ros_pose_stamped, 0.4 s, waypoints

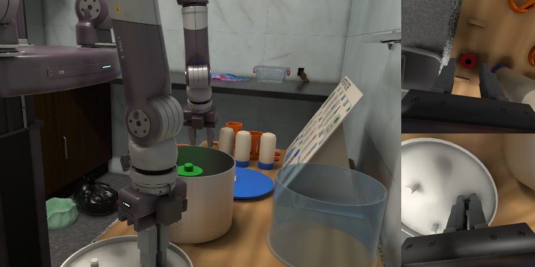R 436 -267 38, 0 0 -100, 44 90 0, 11. L 345 285 55, 0 29 -96, 100 8 2, 43. Base. Camera 636 -704 375, -28 92 -27, 95 30 4
right_pose: {position: {x: 0.4364, y: -0.2672, z: 0.0380}, orientation: {x: -0.228, y: -0.974, z: 0.000, w: 0.002}}
right_gripper: {position: 0.0108}
left_pose: {position: {x: 0.3450, y: 0.2854, z: 0.0555}, orientation: {x: -0.671, y: -0.727, z: -0.106, w: 0.098}}
left_gripper: {position: 0.0433}
base: {forward: 0.0000, left: 0.0000, turn_left: 0.000}

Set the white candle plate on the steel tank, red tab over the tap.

right_pose: {position: {x: 0.4364, y: -0.2672, z: 0.0480}, orientation: {x: -0.230, y: -0.973, z: 0.000, w: -0.001}}
right_gripper: {position: 0.0004}
left_pose: {position: {x: 0.3448, y: 0.2850, z: 0.0563}, orientation: {x: -0.671, y: -0.727, z: -0.106, w: 0.098}}
base: {forward: -0.0001, left: -0.0001, turn_left: 0.000}
